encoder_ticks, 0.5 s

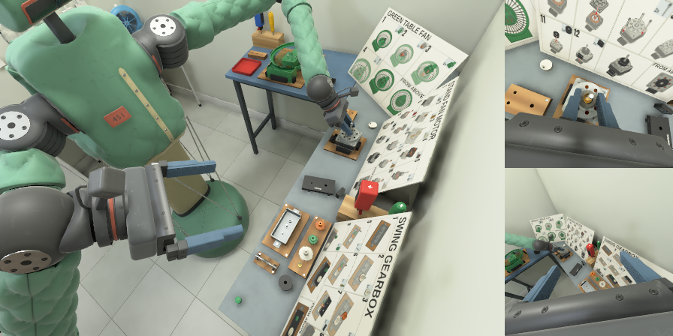R joints 59 34 -27 123 -100 78 6, 695 -61 524, 38 79 -48, 90 -43 0, 110. L joints 65 86 -87 126 -143 60 77, 641 522 100, 57 19 -80, 32 -95 0, 28. Torso joints 706. Camera 880 -112 824, -49 32 -81, 73 65 -18
2718,2432,1741,3447,913,2940,2112,110,2786,3022,1057,3485,423,2727,2924,28,706

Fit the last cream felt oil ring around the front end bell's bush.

2718,2432,1741,3447,913,2940,2112,110,2780,3019,1055,3482,414,2722,2929,28,706
